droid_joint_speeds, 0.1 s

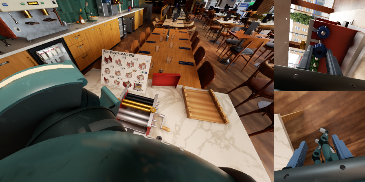R joints 76 107 -69 131 -82 95 -100, 256 -425 254, -3 0 -100, -82 -57 3, 59. L joints 116 137 -147 87 -23 91 -37, 154 412 121, 51 -86 0, 0 0 -100, 30. Torso joints 493. Base. Head 48 46. Camera 83 60 572, 46 52 -72, 75 -66 0

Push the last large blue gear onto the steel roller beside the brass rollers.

[0.00, 0.01, 0.00, 0.02, 0.00, -0.01, 0.00, 0.47, 0.07, 0.10, 0.03, 0.04, -0.11, 0.01, 0.08, 1.00, 0.003, 0.000, 0.000, 0.00, 0.00, 0.00]
